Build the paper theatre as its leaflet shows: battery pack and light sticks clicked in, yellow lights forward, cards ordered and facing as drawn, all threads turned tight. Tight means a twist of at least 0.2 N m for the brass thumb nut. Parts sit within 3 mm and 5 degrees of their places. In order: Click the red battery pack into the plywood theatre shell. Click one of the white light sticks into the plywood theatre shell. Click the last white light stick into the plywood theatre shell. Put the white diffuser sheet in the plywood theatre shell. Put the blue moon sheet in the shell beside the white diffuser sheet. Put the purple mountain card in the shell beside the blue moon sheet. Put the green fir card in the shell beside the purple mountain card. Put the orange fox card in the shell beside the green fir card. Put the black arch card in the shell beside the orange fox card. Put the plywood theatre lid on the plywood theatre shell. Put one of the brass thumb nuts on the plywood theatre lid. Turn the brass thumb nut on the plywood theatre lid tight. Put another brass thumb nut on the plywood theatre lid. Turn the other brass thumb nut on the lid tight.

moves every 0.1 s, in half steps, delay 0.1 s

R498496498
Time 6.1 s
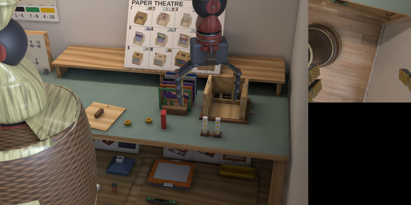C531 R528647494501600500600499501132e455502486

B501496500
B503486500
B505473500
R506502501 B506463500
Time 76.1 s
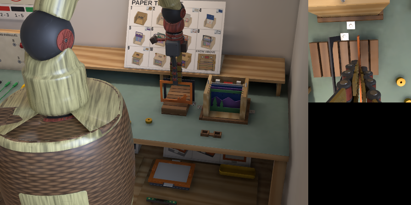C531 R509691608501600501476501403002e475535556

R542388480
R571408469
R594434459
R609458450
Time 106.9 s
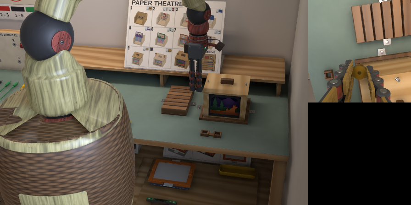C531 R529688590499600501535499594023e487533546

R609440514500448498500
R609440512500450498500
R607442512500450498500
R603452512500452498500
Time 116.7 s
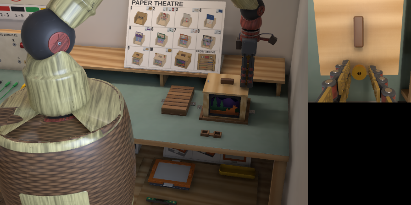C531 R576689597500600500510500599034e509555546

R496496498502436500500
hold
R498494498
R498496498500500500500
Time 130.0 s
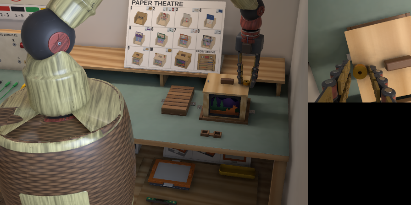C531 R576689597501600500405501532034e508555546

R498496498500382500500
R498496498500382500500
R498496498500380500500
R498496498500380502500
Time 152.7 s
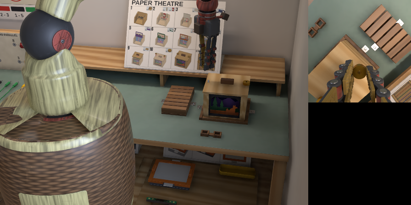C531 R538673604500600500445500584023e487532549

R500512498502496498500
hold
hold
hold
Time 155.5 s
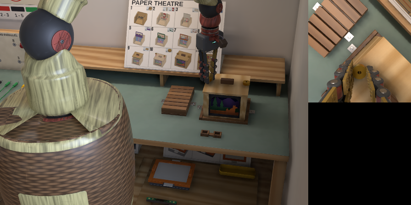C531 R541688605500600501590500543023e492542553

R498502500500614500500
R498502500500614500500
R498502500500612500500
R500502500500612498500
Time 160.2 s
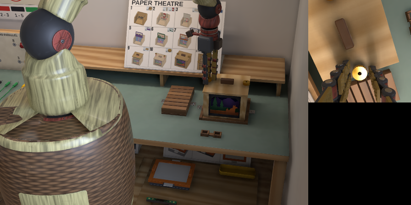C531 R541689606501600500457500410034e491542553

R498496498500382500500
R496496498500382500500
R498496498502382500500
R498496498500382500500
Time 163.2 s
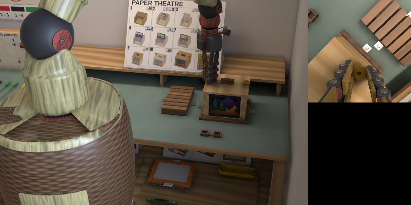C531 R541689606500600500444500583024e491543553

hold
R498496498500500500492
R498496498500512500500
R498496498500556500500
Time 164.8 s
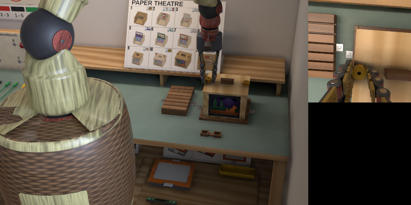C531 R541689605500600500597500476023e491543553

R498496502500618500500
R500496502500618500500
R500496500502620498500
R500496500502620498500
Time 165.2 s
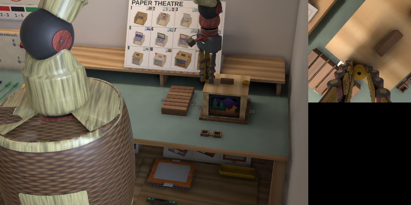C531 R541690605500600500552500414023e491543553

R500496500500618498500
R500496500500618500500
R500496500500620498500
R502496500500620498500
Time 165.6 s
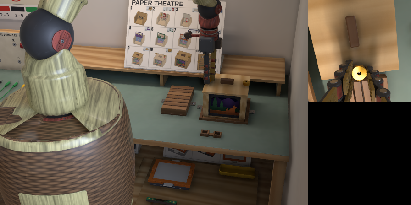C531 R541690606500600500455500411023e491543553

R502496500500620498500
R502496498500618498500
R500496498500618498500
R500496498500620498500
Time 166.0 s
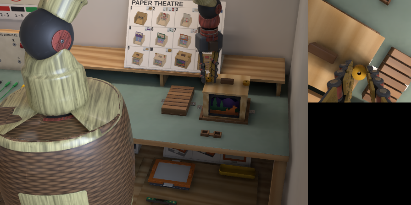C531 R541690606500600500402500480023e491543553

R500496498500608498500
R500496498500564498500
R500494496500522498500
hold
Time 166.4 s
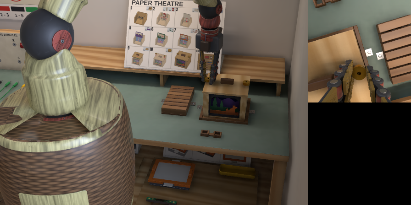C531 R541690606500600500412500548023e492543553

hold
R500494498500498498511
hold
hold
hold
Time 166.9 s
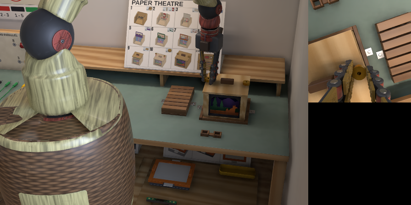C531 R541690606500600500414500551024e491543553

R498496498
R496498498500500500500
R496498498500488500500
R498496498500446500500
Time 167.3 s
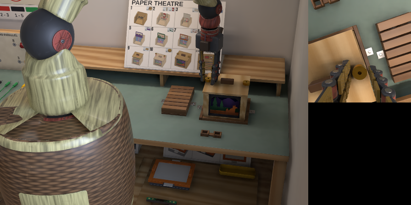C531 R541690606501600500413500550034e491543553

R498494498500402500500
R498494498500384500500
R498496498500382500500
R498496498500382500500
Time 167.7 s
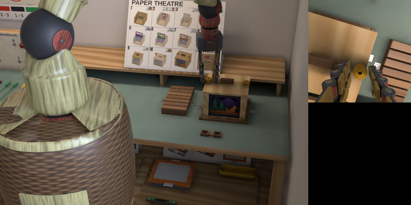C531 R541689606501600500402501481034e491543553

R498496498500380500500
R498496498500380500500
R496496498500382500500
R498496498500382500500
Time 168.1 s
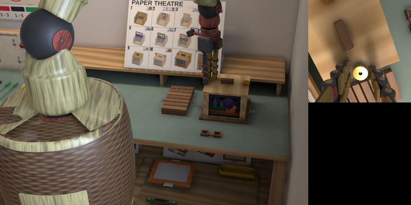C531 R541689606501600500454501411034e491543553

R498496498500380500500
R498496498500380500500
R498496498500382500500
R498496496500382500500
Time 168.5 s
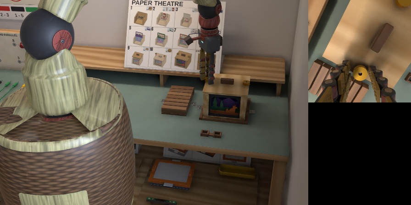C531 R541689606501600501530500405034e491542553

R498496498500382500500
R498496498500380500500
R498496498500380500500
R498496498500382500500
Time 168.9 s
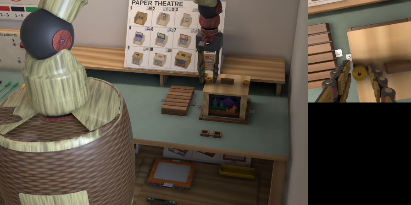C531 R541689606501600501593500464034e491542553

R498496498500382500500
R498496498500380500500
R498496498500380500500
R498496498500382500500
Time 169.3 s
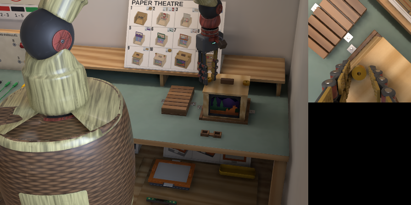C531 R541689606500600500586500551034e492543553

R496496498500382500500
R496496498500382500500
R498496498500380500500
R498496498500380500500
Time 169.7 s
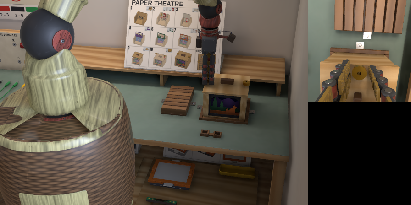C531 R541689606500600500503500600034e491543553

R498496498502392500500
R498496498502436500500
R498496498500480500500
hold
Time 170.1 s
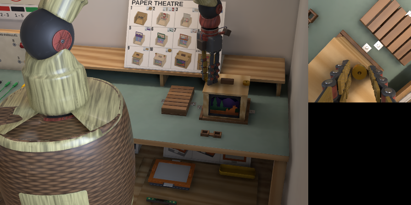C531 R541689606500600500444500583034e491543553

hold
R498496498500500500483
hold
hold
hold
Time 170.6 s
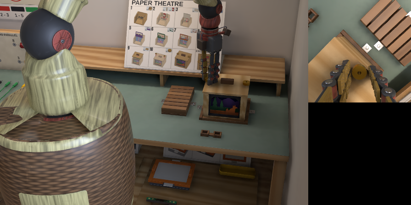C531 R541689606500600500444500583034e491543553

hold
hold
hold
hold
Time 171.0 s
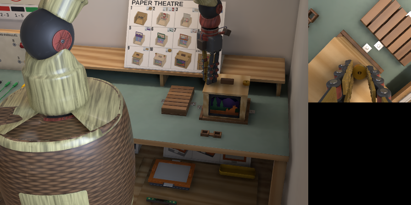C531 R541689606500600500444500583024e491543553

R496496498500512500490
R496496498500554500500
R496496498500598500500
R498496498500616498500
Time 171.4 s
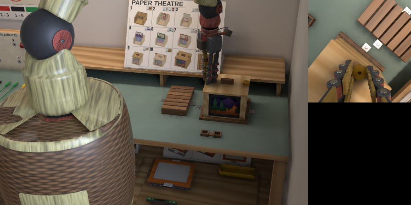C531 R541689606500600500460500591023e491543553

R498496498500618498500
R498496500500618500500
R498496500502620500500
R498496500500620500500
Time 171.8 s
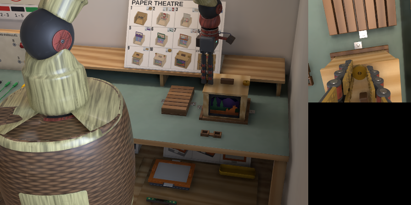C531 R541689606500600500535500594023e491543553

R498496500500620500500
R498496500500618498500
R498496500500618498500
R498496500500620498500
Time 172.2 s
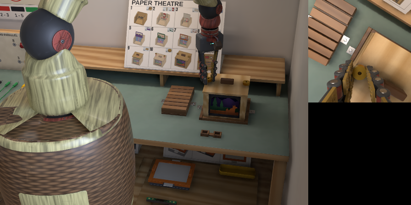C531 R541690606500600500595500531023e491543553

R500496500502620498500
R500496500502618498500
R500496500500618498500
R500496500500620500500
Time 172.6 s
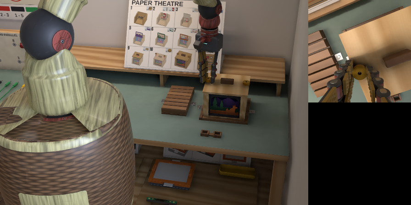C531 R541690606500600500584500445023e491543553

R500496500500620498500
R500496500500620498500
R500496500500618498500
R500496498500618498500
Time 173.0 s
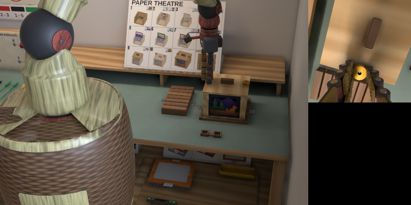C531 R541690606501600500498500400023e491543553

R500496498500620498500
R500496498500620498500
R500496498500618498500
R500496498500618498500
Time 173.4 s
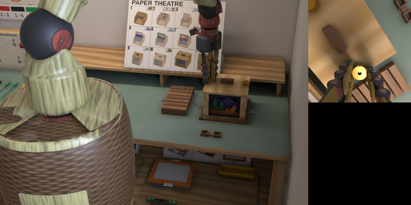C531 R541690606501600500420500439023e491543553

R500494498500620498500
R498494498500620498500
R498496498500608498500
R498494498500564498500
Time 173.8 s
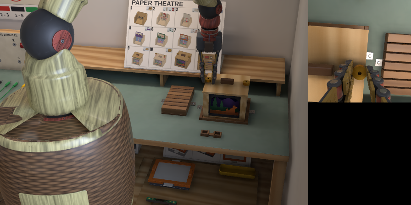C531 R541690606500600500403500525023e491543553

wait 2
R498494498500500500500
hold
R498494498500500500511
hold
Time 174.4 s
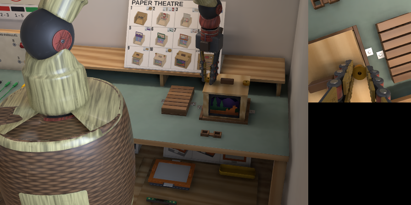C531 R541690606500600500414500551023e491543553

hold
hold
hold
R498498498
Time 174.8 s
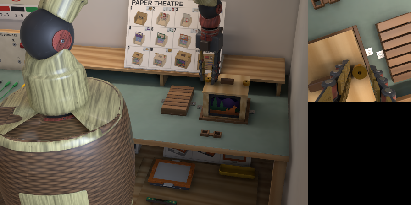C531 R541689606500600500414500551034e491543553

R498498498500490500500
R498496498500446500500
R498496498500402500500
R498496498500384500500
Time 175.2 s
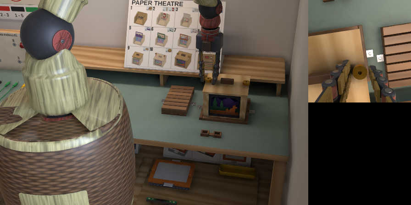C531 R541689606500600500403500525034e491543553

R496496498500382500500
R496496498500382500500
R498496498500380500500
R498496498500380500500
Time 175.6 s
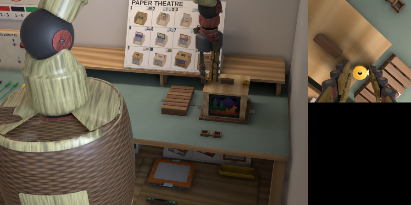C531 R541689606501600500420501441034e491543553

R498496498500382500500
R498496498500382500500
R498496498500382500500
R498496498500380500500
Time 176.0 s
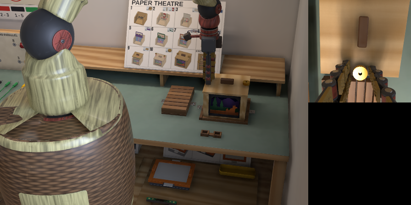C531 R541689606501600500496500400034e491543553

R498496498500380502500
R498496498500382502500
R498496498502382500500
R498496498502382500500
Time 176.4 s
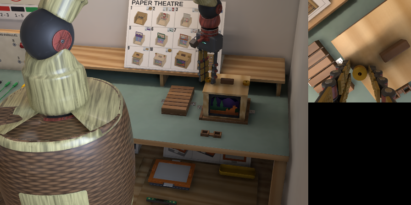C531 R541689606500600500576500435034e491543553

R498494496500380500500
R498496498500380500500
R498496498500382500500
R498496498500382500500
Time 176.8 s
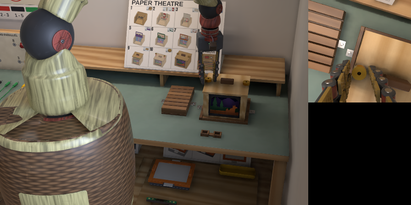C531 R541689606500600501598500519034e491543553

R498496498500380500500
R496496498500380500500
R496496498502382500500
R498496498502382500500
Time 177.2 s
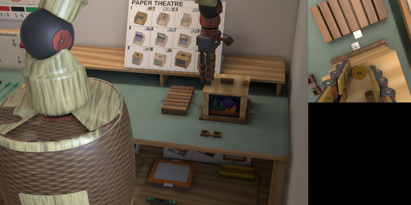C531 R541689606500600500546500589034e491543553

R498496498500382500500
R498496498500382500500
R498496498500392500500
R498496498500436500500
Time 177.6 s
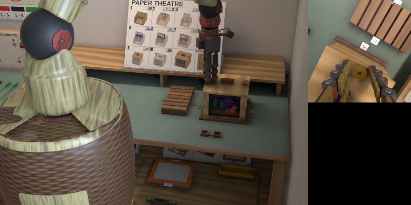C531 R541689606500600500461500592034e491543553

R496496498500478500500
hold
R498496498
R498496498502502500483
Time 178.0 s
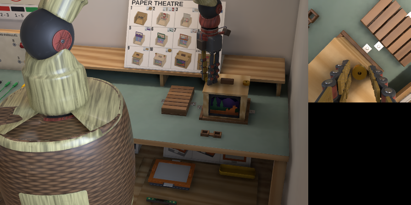C531 R541689606500600499444501583034e491543553

hold
R498496498500500500500
hold
hold
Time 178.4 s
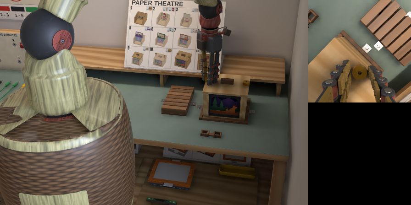C531 R541689606500600500445500583033e491543553

hold
hold
hold
hold
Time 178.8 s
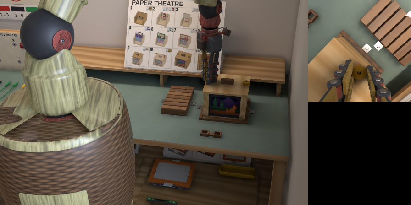C531 R541689606500600500444500583023e491543553

R498496498500500500492
R498496498500512500500
R498496498500554498500
R498496498500598498500
R498496498500616500500
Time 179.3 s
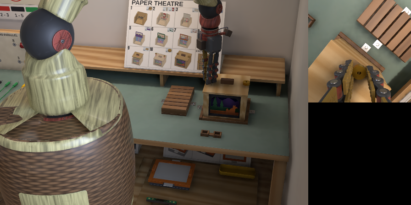C531 R541689606500600500452500588023e491543553

R498496498500618500500
R498496498500618500500
R496496498500620500500
R496496500500620500500
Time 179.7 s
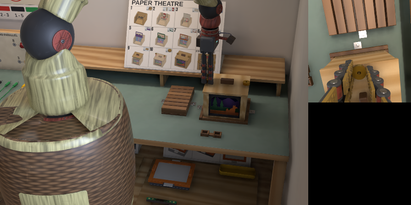C531 R541689606500600500535500594023e491543553

R496496500500618500500
R496496500500618500500
R498496500500620500500
R498496500500620500500
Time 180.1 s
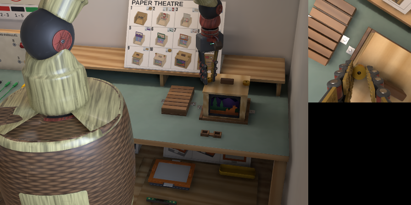C531 R541690606500600500598500520023e491543553

R498496500500620498500
R498496500500620498500
R498494500500618500500
R500494500502618500500
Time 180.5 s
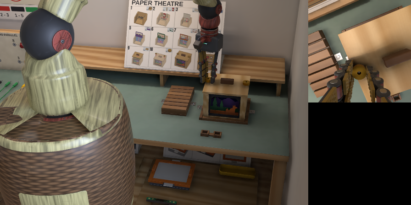C531 R541690605501600500583500444023e491543553

R500494500502620498500
R500494500500620498500
R500494500500618498500
R500494500500618498500
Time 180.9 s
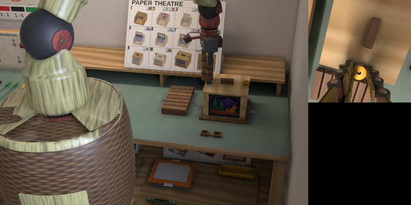C531 R541690605500600500509500400023e491543553

R500494500500620498500
R500494500500620498500
R500494500500618498500
R500494498500618498500
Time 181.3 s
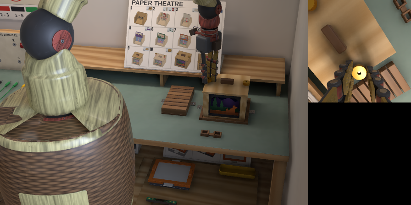C531 R541690606500600500420500440023e491543553

R500494498500620498500
R500494498500620498500
R500494498500608498500
R500494498500564498500
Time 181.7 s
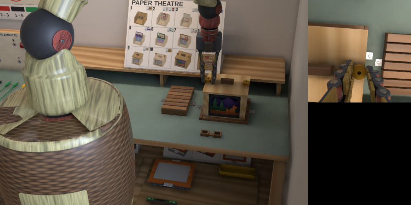C531 R541690606500600500403500525023e491543553

R500494498500522498500
hold
hold
R500494498500498500511
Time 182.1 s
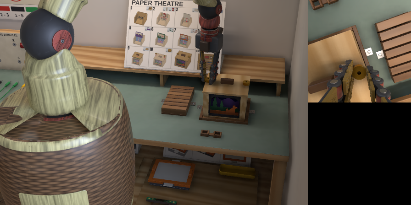C531 R541690606500600500414500552023e491543553

hold
hold
hold
hold
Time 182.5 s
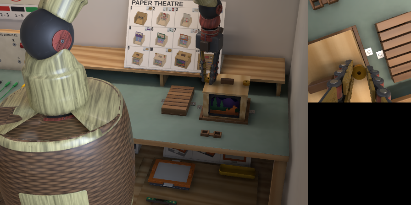C531 R541690606500600500414500552025e492543553

R496496496
R496498496498488500500
R496496498500446500500
R496496500500406500500
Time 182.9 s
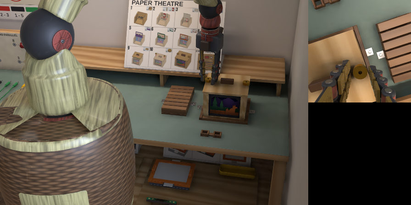C531 R541689606500600500412500548034e491543553

R498496498500388500500
R498496498500384500500
R498496498502384500500
R498496498502384500500
